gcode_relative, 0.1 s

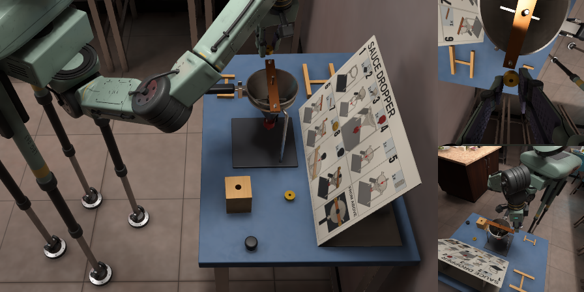R 643 231 1142, -13 14 -98, -75 -66 1, 23. Base. Camera 934 -579 1859, -29 54 -79, 90 44 -3

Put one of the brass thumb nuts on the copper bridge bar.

G91 G1 X0.0 Y0.0 Z0.0 A0.0 B0.0 C0.0 S17.7
